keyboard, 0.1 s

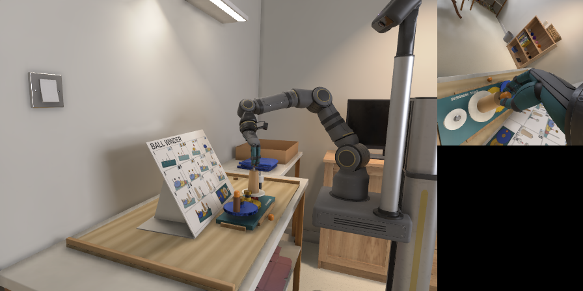R 129 216 1006, 0 100 0, 10 0 -100, 10, tips 12 28 105, 20 51 105, 5 50 105. Base. Camera 391, 0 15 99, 100 -1 0

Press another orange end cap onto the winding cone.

> x10
